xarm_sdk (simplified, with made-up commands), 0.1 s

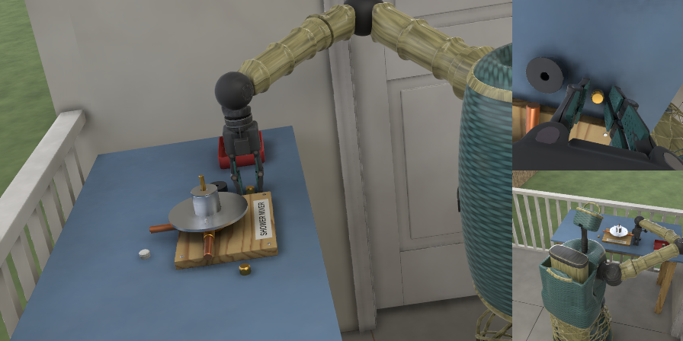R 680 -145 24, 0 0 -100, -96 -29 0, 35. Base. Camera 163 1272 702, 30 -87 -39, -95 -27 -15
arm.set_servo_cartesian([680.4, -144.6, 24.3, -179.8, -0.1, -73.2])
arm.set_gripper_position(267)
base.move(0.0, 0.0, 0.0)

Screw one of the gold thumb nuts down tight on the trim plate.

arm.set_servo_cartesian([680.7, -144.0, 25.0, -179.8, -0.1, -73.2])
arm.set_gripper_position(1)
